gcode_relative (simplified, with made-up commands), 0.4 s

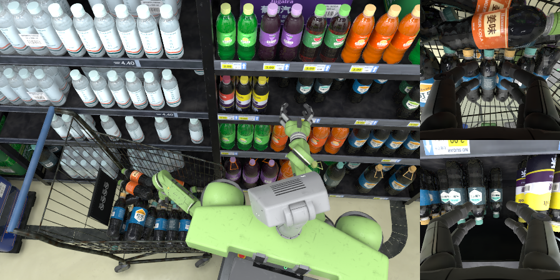R 577 36 1190, 95 19 -26, -19 98 0, 59, tips 18 -38 147, 18 37 147, -18 37 147, -18 -37 147. L 234 524 647, -8 -6 -100, 21 -98 4, 43, tips 18 30 147, 18 -29 146, -18 -29 147, -18 29 146. Base. Camera -250 86 2432, 43 17 -88, 27 -96 -5

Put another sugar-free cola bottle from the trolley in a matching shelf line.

T1 G91 G1 X0.0 Y0.0 Z0.0 A0.0 B0.0 C0.0 S59.1
T2 G91 G1 X-6.3 Y-2.0 Z-47.5 A-0.2 B7.1 C-0.6 S42.6
